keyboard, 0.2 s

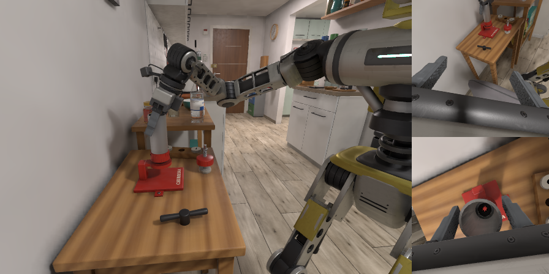R -151 159 542, -43 90 4, 8 0 100, 72. L 257 -17 69, -65 45 62, 76 40 51, 110. Base. Camera 1100, 0 33 94, 100 0 0

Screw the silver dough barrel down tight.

R> f1 s2 q11 l3
